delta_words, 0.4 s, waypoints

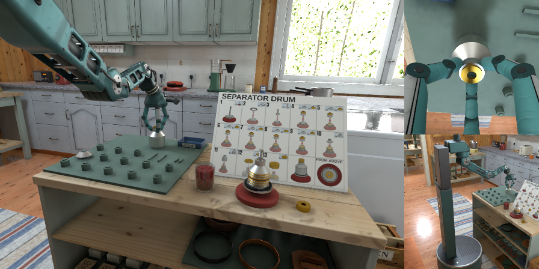R -189 244 924, 0 100 0, -65 0 -76, 29, tips 0 -23 152, 20 12 152, -20 11 152. Base. Camera 340, 1 28 96, 100 -3 0

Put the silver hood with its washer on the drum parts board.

R down 8 near 1 tipaway 0 close 15t500512495i484492493m516491493
